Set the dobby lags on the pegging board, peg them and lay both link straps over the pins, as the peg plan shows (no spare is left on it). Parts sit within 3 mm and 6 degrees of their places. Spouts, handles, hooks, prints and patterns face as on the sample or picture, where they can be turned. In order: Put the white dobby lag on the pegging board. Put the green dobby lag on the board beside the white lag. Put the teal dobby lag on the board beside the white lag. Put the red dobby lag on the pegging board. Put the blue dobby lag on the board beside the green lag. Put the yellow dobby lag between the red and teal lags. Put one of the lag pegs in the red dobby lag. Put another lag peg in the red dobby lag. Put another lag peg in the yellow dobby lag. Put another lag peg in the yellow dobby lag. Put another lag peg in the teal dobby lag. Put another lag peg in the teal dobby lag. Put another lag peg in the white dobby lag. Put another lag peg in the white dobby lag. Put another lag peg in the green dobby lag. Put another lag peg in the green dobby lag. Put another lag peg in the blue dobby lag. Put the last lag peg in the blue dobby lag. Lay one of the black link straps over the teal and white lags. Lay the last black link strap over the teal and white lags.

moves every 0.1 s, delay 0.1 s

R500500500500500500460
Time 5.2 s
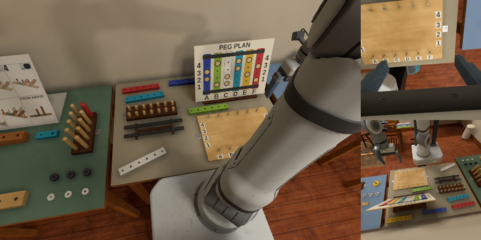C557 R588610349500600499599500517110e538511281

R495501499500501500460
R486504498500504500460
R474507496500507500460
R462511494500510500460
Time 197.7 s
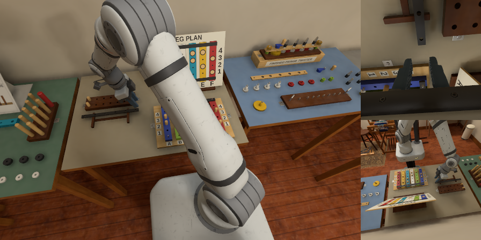C557 R449654375531595505484500599028e483538321

R447501492501499494500
R448502493501500494500
R456505494501500495500
R469508496
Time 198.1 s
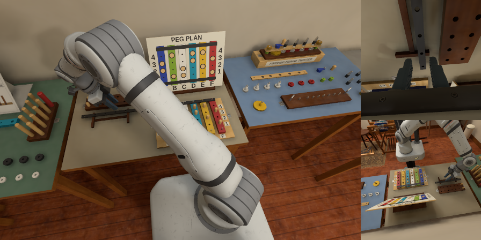C557 R425655372541591507483500599028e465554320

R484507498
R494503499
hold
R500500500500500500500
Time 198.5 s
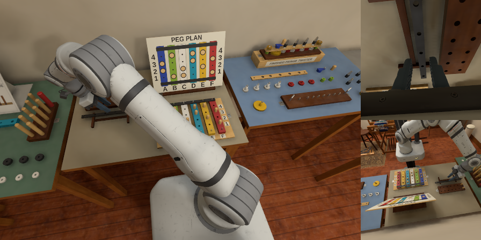C557 R420657371541591507483500599028e462557320

hold
hold
R501505500
R501512500
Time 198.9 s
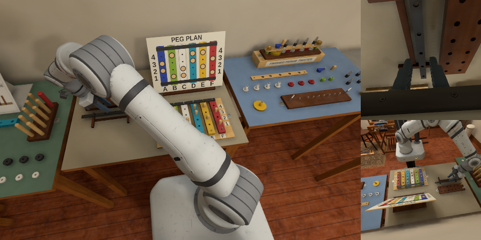C557 R420658372542591507483500599028e461558320

R500520501
R500523501500501500500
R501519500
R501512500
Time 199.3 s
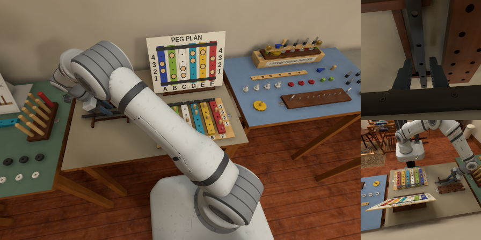C557 R421666372542591507484500599028e460562322

R500505500
hold
hold
R500499500500500500480
hold
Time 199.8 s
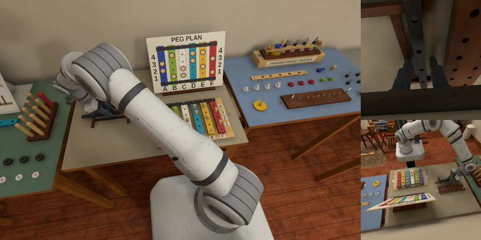C557 R421668372542591507484500599028e459563322

hold
hold
hold
hold
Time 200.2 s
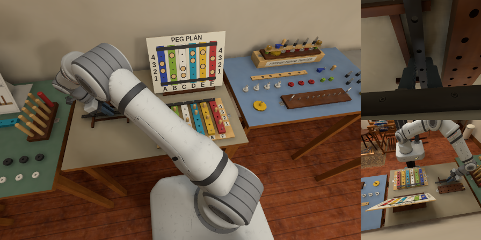C557 R421668372542591507484500599015e459563322

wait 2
R501491499
R503481499
R513470496
R525466493
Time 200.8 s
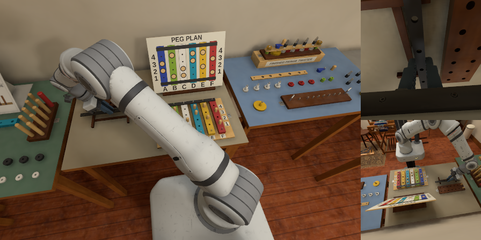C557 R423661371542591507484500599015e462558321

R539472488
R548484485
R553494484
R554498485
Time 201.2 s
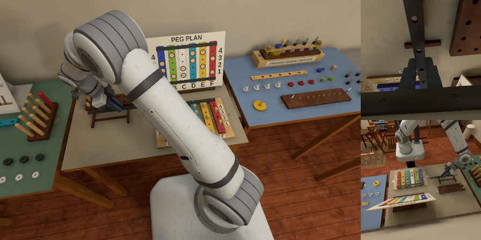C557 R441653366541591507484500599015e474542316

R554499484
R553500484
R553500484
R553500484
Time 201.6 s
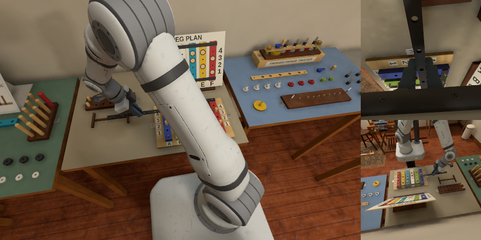C557 R463653359541591507484500599015e486531312

R554499484
R554499484
R553499484
R553500485
